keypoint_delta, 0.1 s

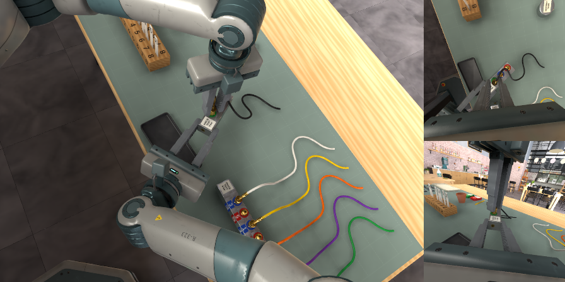R 68 646 314, 45 27 85, 88 0 -47, 35. L 81 604 351, -1 100 -1, 92 1 40, 21. Camera 731, 12 91 40, 99 -13 0

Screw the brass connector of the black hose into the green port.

R500500500509498495491498504 L500500500493499504507499496
